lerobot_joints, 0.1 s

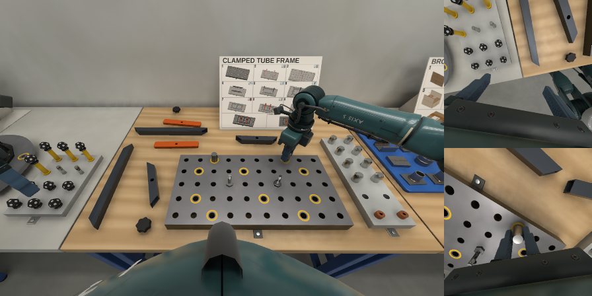R joints 78 42 -85 86 -99 86 0, 516 -223 913, 0 1 -100, 71 -71 -1, 23. L joints 92 94 -79 119 -84 101 0, 320 431 1054, 0 0 -100, -44 -90 0, 110. Torso joints 422. Base. Head 0 45. Camera 111 0 1352, 71 0 -71, 0 -100 0
{"right_j1.pos": 77.5, "right_j2.pos": 41.6, "right_j3.pos": -85.0, "right_j4.pos": 86.2, "right_j5.pos": -98.6, "right_j6.pos": 86.0, "right_j7.pos": -0.5, "right_grip.pos": 21, "left_j1.pos": 92.0, "left_j2.pos": 94.3, "left_j3.pos": -79.0, "left_j4.pos": 119.1, "left_j5.pos": -83.6, "left_j6.pos": 101.4, "left_j7.pos": -0.4, "left_grip.pos": 100, "t1.pos": 421.5, "forward.pos": 0.0, "left.pos": 0.0, "turn_left.pos": 0.0, "pan.pos": 0.0, "tilt.pos": 45.0}

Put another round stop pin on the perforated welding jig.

{"right_j1.pos": 76.6, "right_j2.pos": 41.5, "right_j3.pos": -85.3, "right_j4.pos": 86.0, "right_j5.pos": -99.3, "right_j6.pos": 85.1, "right_j7.pos": -0.4, "right_grip.pos": 0, "left_j1.pos": 92.0, "left_j2.pos": 94.4, "left_j3.pos": -79.0, "left_j4.pos": 119.1, "left_j5.pos": -83.6, "left_j6.pos": 101.4, "left_j7.pos": -0.4, "left_grip.pos": 100, "t1.pos": 421.6, "forward.pos": -0.2, "left.pos": 0.1, "turn_left.pos": 0.0, "pan.pos": -0.1, "tilt.pos": 45.0}
